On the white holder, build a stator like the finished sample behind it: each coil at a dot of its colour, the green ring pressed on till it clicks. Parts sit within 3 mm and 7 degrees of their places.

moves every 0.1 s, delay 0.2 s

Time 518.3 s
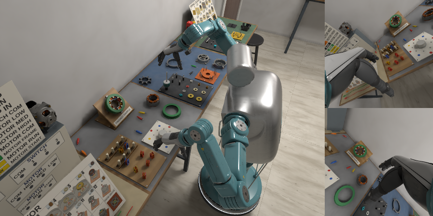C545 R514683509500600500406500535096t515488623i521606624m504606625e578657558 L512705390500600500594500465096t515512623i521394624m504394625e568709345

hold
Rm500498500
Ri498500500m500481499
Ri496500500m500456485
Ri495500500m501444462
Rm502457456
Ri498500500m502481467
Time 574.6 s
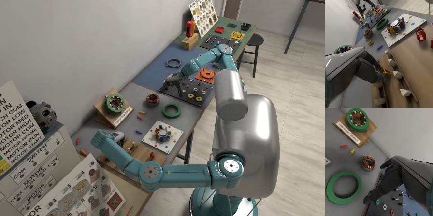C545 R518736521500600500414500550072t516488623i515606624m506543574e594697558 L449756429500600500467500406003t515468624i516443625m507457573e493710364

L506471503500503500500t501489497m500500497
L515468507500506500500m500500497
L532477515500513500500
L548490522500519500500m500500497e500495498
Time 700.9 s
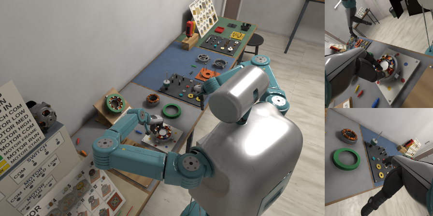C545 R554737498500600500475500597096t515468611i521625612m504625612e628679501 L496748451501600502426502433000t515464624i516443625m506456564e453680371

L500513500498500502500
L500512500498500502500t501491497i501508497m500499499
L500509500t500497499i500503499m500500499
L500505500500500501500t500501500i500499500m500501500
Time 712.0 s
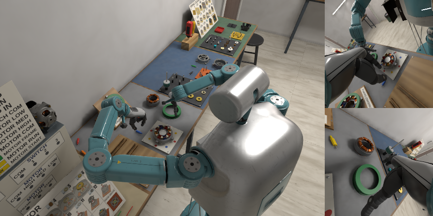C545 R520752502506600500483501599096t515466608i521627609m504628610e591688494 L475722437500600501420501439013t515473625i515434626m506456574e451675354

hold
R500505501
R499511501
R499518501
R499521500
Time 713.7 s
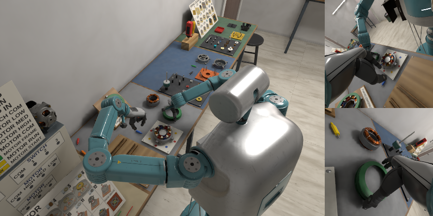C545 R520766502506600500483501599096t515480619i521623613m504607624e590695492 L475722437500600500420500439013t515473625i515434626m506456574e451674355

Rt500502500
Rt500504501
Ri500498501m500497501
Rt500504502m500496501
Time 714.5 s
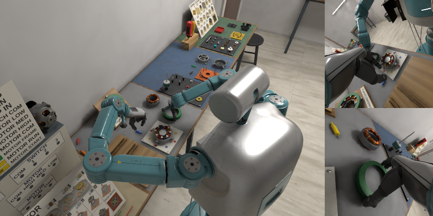C545 R520766502506600500483501599096t516484620i521613619m504607625e590695492 L475722437500600500420500439013t515473625i515434626m506456574e451674355

Rt499507502i500496502m501490501
Rt498508502m500489501
Rt498509501i500495501
Rt498510502i500495502m501488501
R500500500
R500496500t499511502i500493502m501486501
R500489500
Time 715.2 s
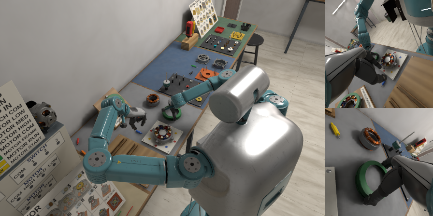C545 R520766502506600501483500599096t515487621i521611620m504608624e590695492 L475722437500600500420500439013t515473625i515434626m506456574e451674355

R500478500t499514502i499492502
R500471500
R500470501t499515503i499491503m500485502
R500475500t499516503i500490504e501485503
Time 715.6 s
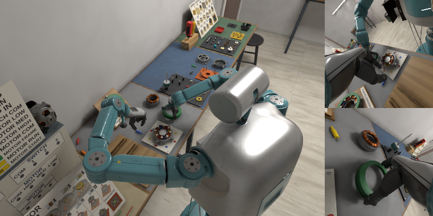C545 R520761502506600500483501599096t515487621i521610620m504608624e590693493 L475722437500600500420500439013t515473625i515434626m506456574e451675355

R500482500e500488502
R500489500t499519503i500489503m501484501e500493501
hold
hold
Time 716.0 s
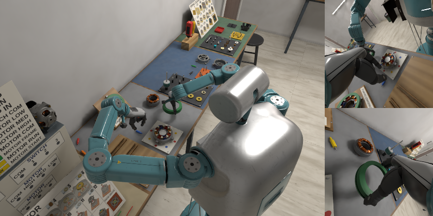C545 R520750502505600500483501599096t515487621i521610621m504607625e591687495 L475722437500600500420500439013t515473625i515434626m506456574e451675355

hold
R499495498
R498491494500499500500
R495493484500497501500
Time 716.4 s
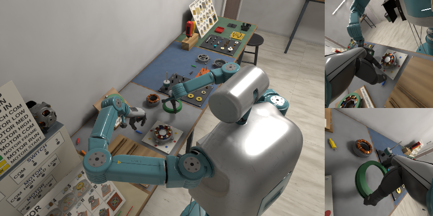C545 R520749502506600500483501599096t515487621i521610621m504607625e591686495 L475722437500600500420500439013t515473625i515434626m506456574e451675355

R491497473500494500500
R487499460500491500500
R484500450500489500500e478500488
R483500446500488500500e474499485
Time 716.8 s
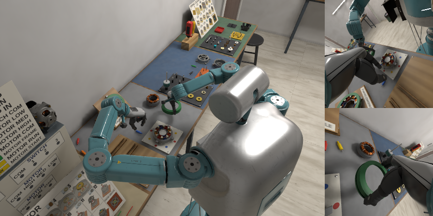C545 R518747496505600500479501598096t515487621i521610621m504607625e589686494 L475722437500600500420500439013t515473625i515434626m506456574e451675355

R483500446500488500500e474500483
R484500451500489500500e476502483
R487500458499491500500e479502484
R490500467499493500500
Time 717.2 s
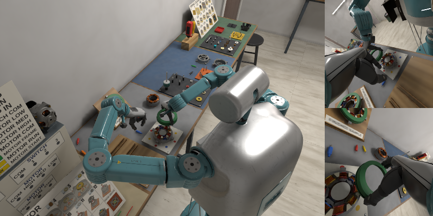C545 R510747474505600501463501593096t515487621i521610621m504607625e579686488 L475722437500600500420500439013t515473625i515434626m506456574e451675355

R492501475500494500500
R495504485
R498506493500498500500
R499504498
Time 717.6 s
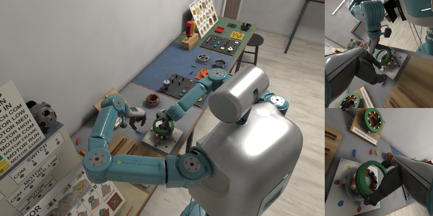C545 R506747459505600502452501588096t515487621i521610621m504607625e572687482 L475722437500600500420500439013t515473625i515434626m506456574e451675355

hold
Rt498519503i499488503
hold
hold
R501501501501500500500
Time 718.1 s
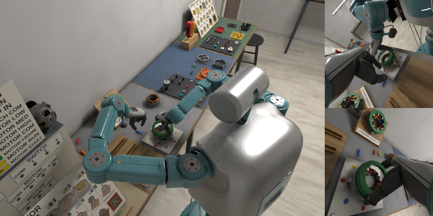C545 R505748457505600502451501587096t515487621i521610621m504607625e571688481 L475722437500600500420500439013t515473625i515434626m506456574e451675355

R501503502503500499500
R501505501
R500507500
R500510500
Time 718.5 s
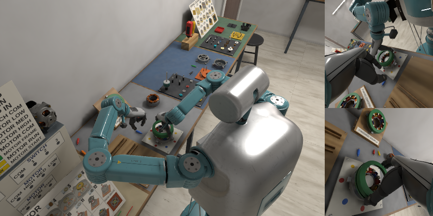C545 R505749458506600504451499587096t515487621i521609620m504607625e570688480 L475722437500600500420500439013t515473625i515434626m506456574e451675355

R500512500
R500513500
R500512500
R500509500
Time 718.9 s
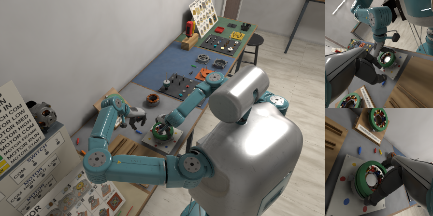C545 R505754458506600505451499587096t515487621i521609620m504607625e570690480 L475722437500600500420500439013t515473625i515434626m506456574e451675355

R500506500
hold
hold
R500506500
R501509500
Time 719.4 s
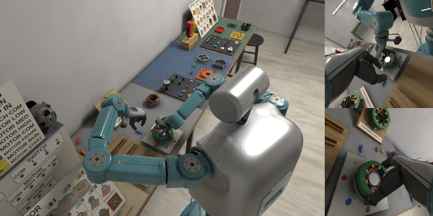C545 R505757458506600505451499587096t515487621i521609620m504607624e570692479 L475722437500600500420500439013t515473625i515434626m506456574e451675355

R501511500
R501514500
R501515500t501521504m501485502e503514499
R501516501e503516499
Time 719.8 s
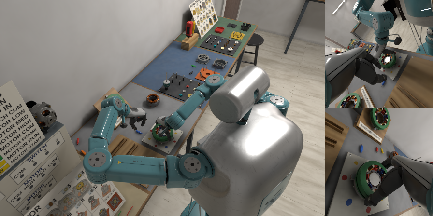C545 R505757457505600505451498587096t514486621i521609620m504607624e570693479 L475722437500600500420500439013t515473625i515434626m506456574e451675355

R502517501e502513499
R502517501t502521504i500490503m501486502
hold
Rt502516503i500494502m501488502
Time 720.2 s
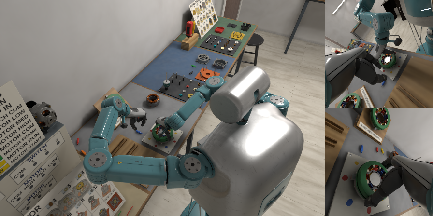C545 R505758457505600505451498587096t513485621i520609621m503607624e570696479 L475722437500600500420500439013t515473625i515434626m506456574e451675355

R502513501t503510502i500497501m501490502
R502509501t503504501i500501500m501492502
R501505501t502501500i501502500m501493502
R501502501
R501499501
R501497500
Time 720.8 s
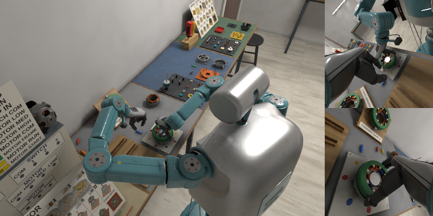C545 R505757457505600505451498587096t514485621i521612620m503608624e570696479 L475722437500600500420500439013t515473625i515434626m506456574e451675355

hold
R500498500t499504501i500499500
Rt499505502i500498501m500493501
Rt499506502i500497501
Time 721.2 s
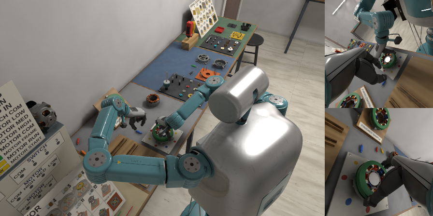C545 R505757458506600505451499587096t515485620i521612620m504607625e571695479 L475722437500600500420500439013t515473625i515434626m506456574e451675355

Rt499507502m500492501
Rt498509502i500496501m500491501
hold
Rt498509502i500495502m501489501
hold
R500500501t498511502i500493503m501488501
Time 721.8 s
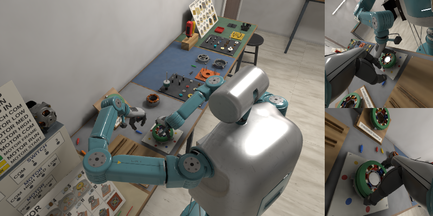C545 R505757457506600504451499587096t515486622i522611621m504607625e571695479 L475722437500600500420500439013t515473625i515434626m506456574e451675355

R500502500t498509502i500495502m500491501
Rt500503501i500498501m500497501
Rt500499500i500501500m500501500
Rt500499499i500501499m500501499
Rt500498498i500502498m500502498
Rt500498498i500502497m500502498
Rt500495497i500507495m500508495
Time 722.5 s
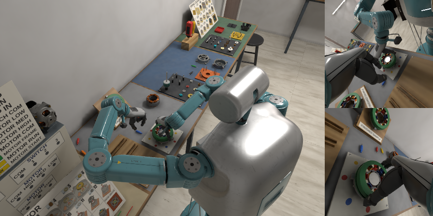C545 R505757457506600505451499587096t515484621i522612620m504609624e571695479 L475722437500600500420500439013t515473625i515434626m506456574e451675355

R500500500t500489495i500513491m500513492
Rt502487493i500513491m500512491
Rt498491495i499508495m500509493
Rt499496496i499501499
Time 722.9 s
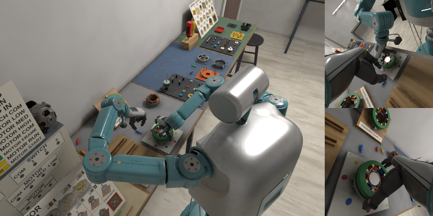C545 R505757458506600505451499587096t515476617i522622613m504619618e571695479 L475722437500600500420500439013t515473625i515434626m506456574e451675355

Rt499498498i500498502
R500499500i500498502
R500492500
R501483500
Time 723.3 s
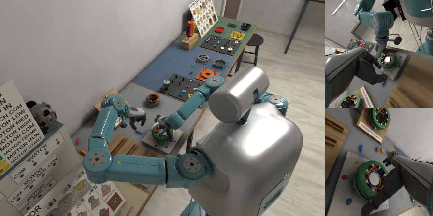C545 R505757458506600505451499587096t515469612i521625611m504625613e571695479 L475722437500600500420500439013t515473625i515434626m506456574e451675355

R503468501
R508456503e505475509
R519454507e513473515
R529459511e522470520
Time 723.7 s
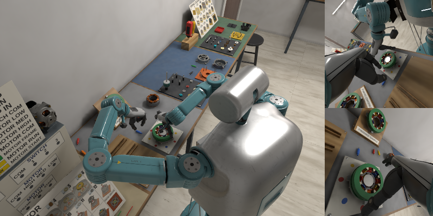C545 R506747458505600505451499587096t515469612i521625612m504625613e571692481 L475722437500600500420500439013t515473625i515434626m506456574e451675355

R531468512e523469518
R527475510e521469514
R518484506e514476508
R511491504e509483504
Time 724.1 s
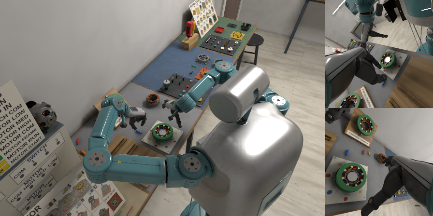C545 R518731462505600505451498587096t515469612i521625612m504625613e579679488 L475722437500600500420500439013t515473625i515434626m506456574e451674355

R505496502
hold
R500500500
hold
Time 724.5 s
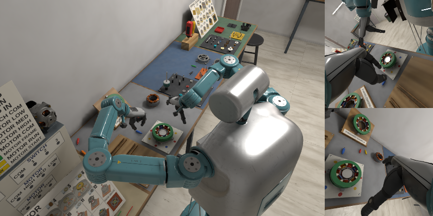C545 R522727463505600505451499587096t515469612i521625612m504625613e584672490 L475722437500600500420500439013t515473625i515434626m506456574e451674355

hold
hold
hold
hold
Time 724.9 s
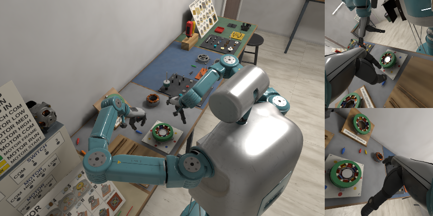C545 R522727464506600504451499587096t515469612i521625612m504625613e584672490 L475722437500600500420500439013t515473625i515434626m506456574e451674355

hold
hold
hold
hold
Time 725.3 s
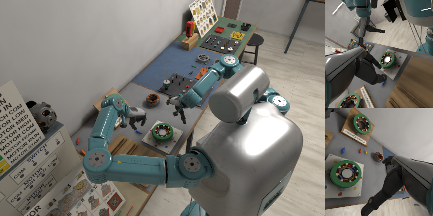C545 R522727464506600504451499587096t515469612i521625612m504625613e584672490 L475722437500600500420500439013t515473625i515434626m506456574e451674355

done
